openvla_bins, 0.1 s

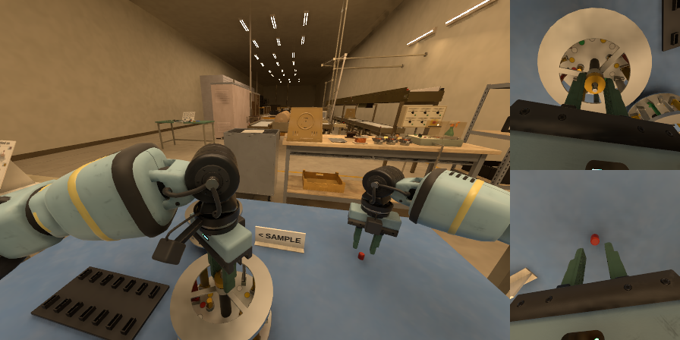R 319 223 498, -1 94 34, 88 17 -45, 32. L -60 197 315, -1 94 35, -71 -25 66, 30. Base. Camera 435, 0 -94 -35

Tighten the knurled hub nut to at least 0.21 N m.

128 128 128 128 128 128 73 128 128 128 127 128 128 50 128 128 128
